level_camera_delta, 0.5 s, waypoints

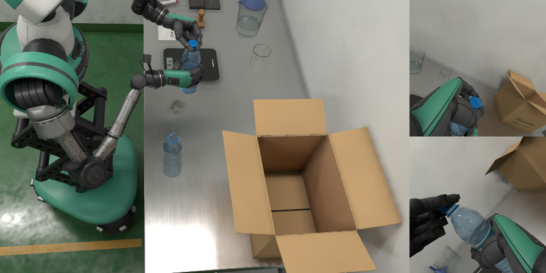R 66 955 892, 53 6 84, 85 -4 -53, 15, tips 14 29 121, 19 62 122, 4 56 120, -13 62 120, -28 79 109. L 53 851 848, 41 42 -81, -89 0 -45, 1, tips 18 -35 121, 17 -56 122, 6 -47 62, -10 -43 55, -22 -42 51. Camera 1126, 9 85 52, 99 -10 0

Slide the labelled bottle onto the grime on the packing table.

R492500502500470501485t506543480i501480493m500501500r501497499l501493500 L490501496498559501499t506451463i509541468m500501502r499500500l500500500
